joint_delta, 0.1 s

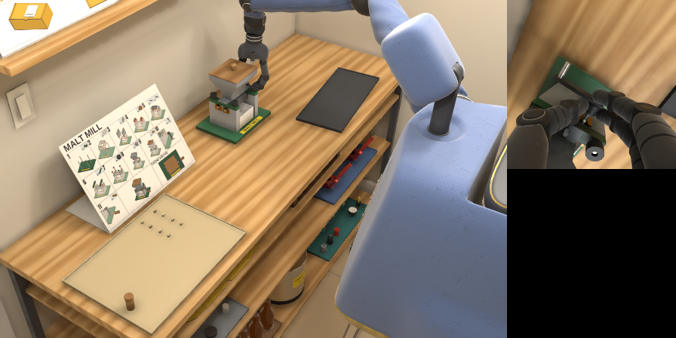R joints 108 47 -130 60 -71 26 -105, 890 -653 115, 1 6 -100, -88 -47 -3, 7, tips 0 -16 177, 15 10 177, -15 17 178. Torso joints 666. Base. Camera -146 1031 1297, 41 -67 -63, -85 -53 1

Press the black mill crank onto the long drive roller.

R497503506497502513497493t500510496i500499500m500484493 B500500500
